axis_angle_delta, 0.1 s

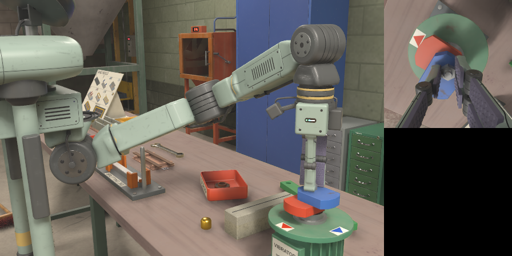R 521 -494 203, 0 0 -100, 84 54 0, 18. Base. Camera -36 -959 469, 52 82 -23, 84 -54 -2

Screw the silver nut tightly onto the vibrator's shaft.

position: 0.1 -0.1 0.0; rotation: 0.00 0.00 -1.00 9.0; gripper: 0.0
base: 0.0 0.0 0.0
